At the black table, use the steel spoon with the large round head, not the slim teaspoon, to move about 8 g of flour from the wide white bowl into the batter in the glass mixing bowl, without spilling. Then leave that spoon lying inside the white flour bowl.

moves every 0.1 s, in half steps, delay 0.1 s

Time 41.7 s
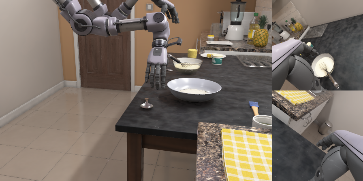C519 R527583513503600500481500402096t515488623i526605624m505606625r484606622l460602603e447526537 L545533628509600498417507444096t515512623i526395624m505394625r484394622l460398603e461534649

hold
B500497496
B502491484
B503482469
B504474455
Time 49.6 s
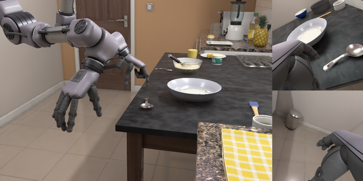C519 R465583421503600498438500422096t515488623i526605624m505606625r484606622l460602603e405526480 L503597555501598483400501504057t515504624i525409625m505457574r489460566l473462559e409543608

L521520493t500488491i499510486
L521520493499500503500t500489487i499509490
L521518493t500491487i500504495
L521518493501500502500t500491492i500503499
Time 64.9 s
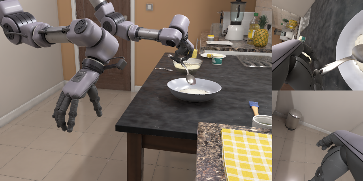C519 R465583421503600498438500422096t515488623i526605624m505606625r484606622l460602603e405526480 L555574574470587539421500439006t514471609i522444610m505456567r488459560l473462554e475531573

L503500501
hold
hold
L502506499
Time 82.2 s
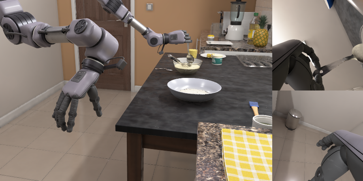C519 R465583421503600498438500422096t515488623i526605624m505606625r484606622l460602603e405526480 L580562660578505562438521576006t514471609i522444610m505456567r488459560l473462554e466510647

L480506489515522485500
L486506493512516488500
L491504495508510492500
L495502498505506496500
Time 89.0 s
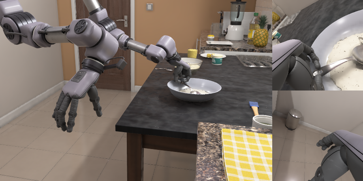C519 R465583421503600498438500422096t515488623i526605624m505606625r484606622l460602603e405526480 L559602574500600499417499444006t514471609i522444610m505456567r488459560l473462554e463539591

Lt500498499i500501499
Lt500501500i500499500
hold
Lt500502500i500499500
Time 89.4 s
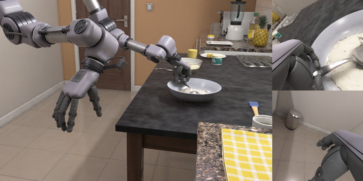C519 R465583421503600498438500422096t515488623i526605624m505606625r484606622l460602603e405526480 L559602574500600499417499444006t514471609i522443610m505456567r488459560l473462554e463539591

Lt500502500i500498500
Lt500504500i500497500
Lt501506500i501492500m500500502r500500502l500500502
Lt501503500i501492500m500500504r500501504l500501503
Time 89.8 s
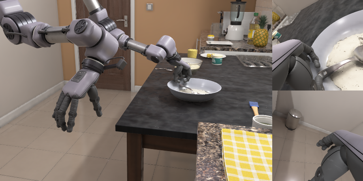C519 R465583421503600498438500422096t515488623i526605624m505606625r484606622l460602603e405526480 L559602574500600499417499444010t514473609i522441610m505456567r488459560l473462554e463539591

Lt501500500m500500505r500501505l500501504
Lt500497500m500500504r500501504l500501503
Lm500500503l500500502
Lt500498500
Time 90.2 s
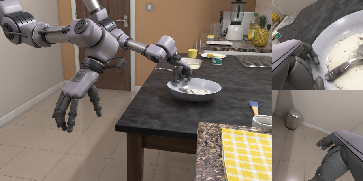C519 R465583421503600498438500422096t515488623i526605624m505606625r484606622l460602603e405526480 L559602574500600499417499444016t515476609i523433610m505457572r489460564l473463558e463539591

Lr500500501l500500501
hold
Lt500501500i500499500
L500494500t500505500i500495500
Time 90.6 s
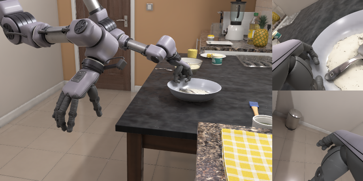C519 R465583421503600498438500422096t515488623i526605624m505606625r484606622l460602603e405526480 L559602574500600499417499444014t515474609i523433610m505457574r489460566l473463559e463539591

L499484498t500508500i501492500
L498472501t500511501i501490501
L496462502t500511506i501489506
L492454501498500496500t500509508i500490509
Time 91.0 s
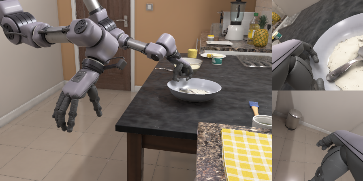C519 R465583421503600498438500422096t515488623i526605624m505606625r484606622l460602603e405526480 L559599573500600499417499444025t515481609i523425610m505457574r489460566l473463559e463539592

L483450501499500494500
L465452504500500489500t500503503
L450452506498500481500t500502502
L434458509499500477500
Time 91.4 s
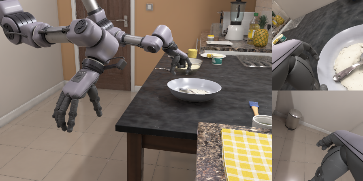C519 R465583421503600498438500422096t515488623i526605624m505606625r484606622l460602603e405526480 L555588574506600498417504444039t515490617i524415619m505457574r489460566l473463559e458541599

L425462508497500473500
L418466507496500469500
L416468508497500468500
L423472509497500473500
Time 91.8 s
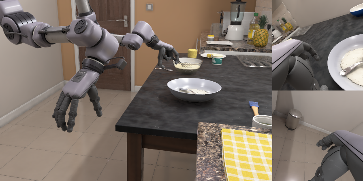C519 R465583421503600498438500422096t515488623i526605624m505606625r484606622l460602603e405526480 L540579576526597496420519444041t515492618i524415619m505457574r489460566l473463559e439544609

L435476506497500477500
L452482505498500481500
L464488502498500486500
L481494502499500492500
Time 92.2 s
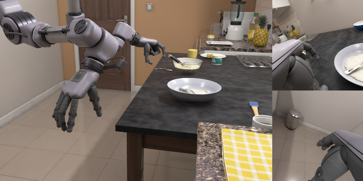C519 R465583421502600498438500422096t515488623i526605624m505606625r484606622l460602603e405526480 L526573577542590495424532443041t515492618i524415619m505457574r489460566l473463559e421543614

L494500501
hold
hold
hold
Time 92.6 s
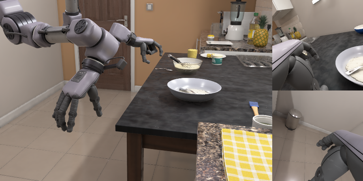C519 R465583421503600498438500422096t515488623i526605624m505606625r484606622l460602603e405526480 L524572577546589494426535443041t515492618i524415619m505457574r489460566l473463559e418542615

hold
hold
hold
hold
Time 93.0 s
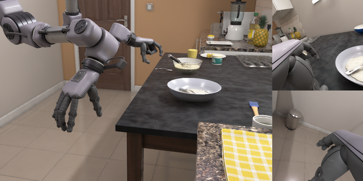C519 R465583421503600498438500422096t515488623i526605624m505606625r484606622l460602603e405526480 L524573577546589494426535443041t515492618i524415619m505457574r489460566l473463559e418542615

hold
hold
hold
hold
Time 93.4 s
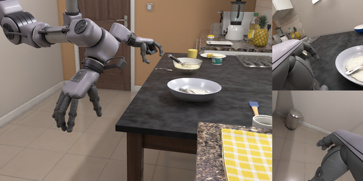C519 R465583421503600498438500422096t515488623i526605624m505606625r484606622l460602603e405526480 L524573577546589494426535443041t515492618i524415619m505457574r489460566l473463559e418542615

hold
hold
hold
hold
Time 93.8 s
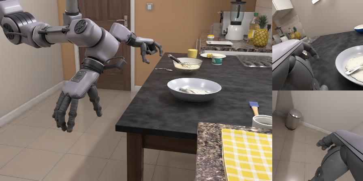C519 R465583421503600498438500422096t515488623i526605624m505606625r484606622l460602603e405526480 L524573577546589494426535443041t515492618i524415619m505457574r489460566l473463559e418542615

done
